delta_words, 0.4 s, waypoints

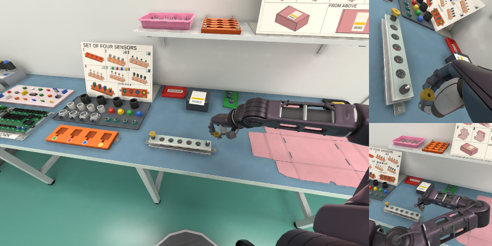R 123 427 351, 0 100 0, -59 0 81, 18, tips 13 23 104, 20 52 105, 5 55 105, -8 34 50, -18 34 44. Base. Head -12 46. Camera 517, 0 72 69, 100 0 0

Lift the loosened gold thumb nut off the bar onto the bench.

R right 28 down 64 away 11 close 14t501512496i499494498m500494498r499501498l500501498 B500500500
